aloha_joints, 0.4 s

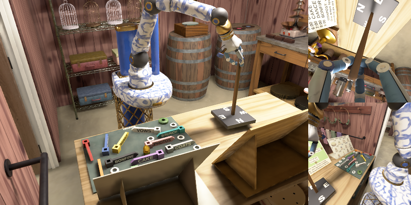R joints -13 20 25 86 15 54 -140, 483 366 340, 10 49 -87, -98 20 1, 5, tips 0 -20 146, 6 4 146, -4 3 145. Torso joints 589. Base. Camera 1335 -411 731, -82 32 -48, 38 92 -4
[-0.220, 0.352, 0.433, 1.500, 0.262, 0.950, -2.447, 0.04, 0.000, -0.020, 0.146, 0.006, 0.004, 0.146, -0.004, 0.003, 0.145, 0.589, 0.000, 0.000, 0.000]

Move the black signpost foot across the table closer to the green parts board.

[-0.037, 0.167, 0.432, 1.742, 0.404, 0.940, -2.640, 0.24, 0.000, 0.011, 0.128, -0.027, -0.015, 0.113, 0.028, -0.016, 0.112, 0.590, 0.000, 0.000, 0.000]
